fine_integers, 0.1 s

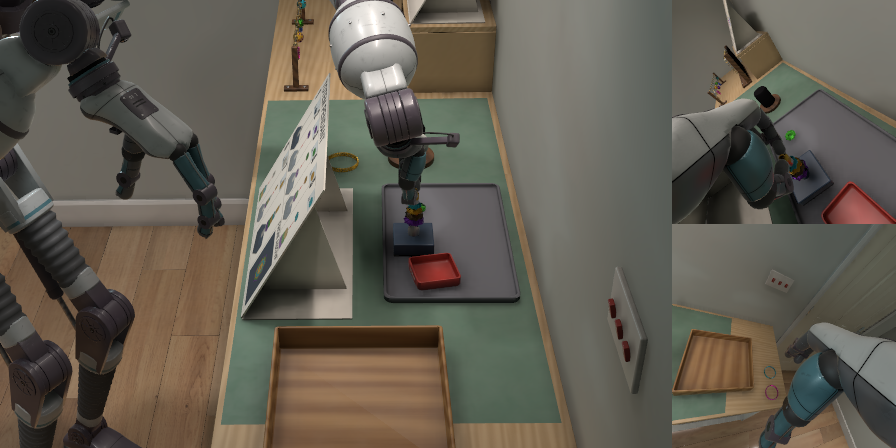R 729 -329 420, 0 0 -100, 100 0 0, 119, tips 21 -14 152, 30 130 154, 6 130 155. L 776 264 115, 1 0 -100, 39 -92 1, 1, tips 23 -42 133, 27 -72 135, 9 -56 79. Base. Camera 1518 -1173 1150, -44 70 -56, 85 52 -2
72866,-32946,42024,22207,22203,-29,11900,2131,-1357,15192,2993,12958,15361,575,13026,15452,77551,26438,11457,30744,6299,212,139,2315,-4241,13284,2704,-7218,13514,852,-5623,7888,0,0,0

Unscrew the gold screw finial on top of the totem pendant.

72941,-32896,41961,22211,22215,-25,11900,2125,-1353,15192,2996,12954,15362,572,13023,15453,77734,26437,11357,30398,7907,81,0,2468,-4765,13065,2809,-6618,13270,854,-5625,7878,-11,-6,-2
